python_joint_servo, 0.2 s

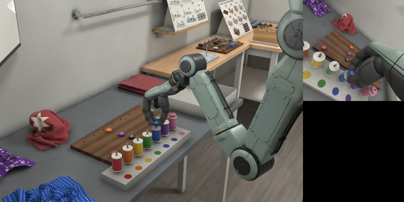R joints -12 8 129 9 -101 -11, 531 144 122, 0 0 -100, 89 45 0, 16, tips 20 38 149, 31 72 150, 8 74 150, -13 52 67. Torso joints 570. Base. Camera -435 684 701, 80 -43 -41, -47 -88 1
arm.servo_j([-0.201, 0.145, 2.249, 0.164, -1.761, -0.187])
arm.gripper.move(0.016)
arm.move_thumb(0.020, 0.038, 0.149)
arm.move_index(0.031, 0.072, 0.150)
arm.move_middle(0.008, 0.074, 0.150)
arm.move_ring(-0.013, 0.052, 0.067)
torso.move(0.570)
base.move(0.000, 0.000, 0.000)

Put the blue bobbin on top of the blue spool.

arm.servo_j([-0.201, 0.130, 2.237, 0.163, -1.734, -0.192])
arm.gripper.move(0.002)
arm.move_thumb(0.021, 0.049, 0.146)
arm.move_index(0.030, 0.067, 0.148)
arm.move_middle(0.008, 0.069, 0.148)
